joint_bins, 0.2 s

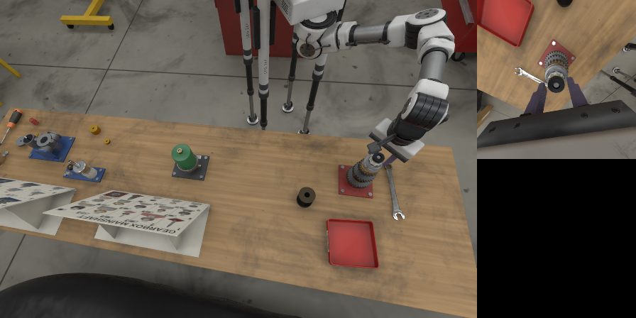R joints -44 115 81 87 65 99 22, 762 -37 1025, 0 0 -100, -93 -36 0, 41. Torso joints 540. Base. Camera 943 -468 1715, -43 5 -90, 32 94 -10

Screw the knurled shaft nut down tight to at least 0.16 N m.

128 129 130 128 127 127 43 95 128 128 128 128
